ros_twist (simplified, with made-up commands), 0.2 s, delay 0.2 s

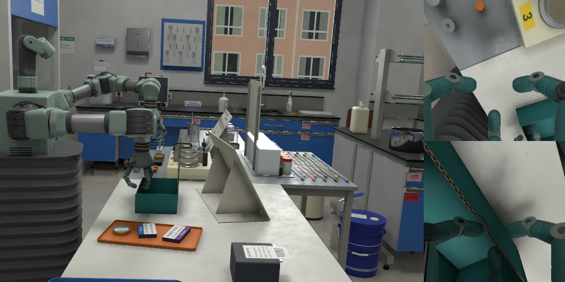R 438 -39 902, 0 0 -100, -32 95 0, 33, tips 0 -25 134, 21 12 133, -21 12 132. L 501 271 1038, 0 0 -100, 100 -8 0, 52, tips 0 34 135, 29 -17 135, -29 -17 135. Base. Camera 278 -1675 1389, 25 95 -17, 97 -25 5

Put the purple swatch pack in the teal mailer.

right_twist: {linear: {x: -0.001, y: 0.000, z: 0.013}, angular: {x: 0.00, y: 0.00, z: 0.00}}
right_gripper: {position: 0.038}
right_thumb: {thumb_x: 0.000, thumb_y: 0.000, thumb_z: 0.000}
right_index: {index_x: 0.000, index_y: 0.000, index_z: 0.000}
right_middle: {middle_x: 0.000, middle_y: 0.000, middle_z: 0.000}
left_twist: {linear: {x: 0.000, y: 0.000, z: 0.000}, angular: {x: 0.00, y: 0.00, z: 0.00}}
left_gripper: {position: 0.052}
left_thumb: {thumb_x: 0.000, thumb_y: 0.000, thumb_z: 0.000}
left_index: {index_x: 0.000, index_y: 0.000, index_z: 0.000}
left_middle: {middle_x: 0.000, middle_y: 0.000, middle_z: 0.000}
cmd_vel: {linear: {x: 0.000, y: 0.000}, angular: {z: 0.00}}
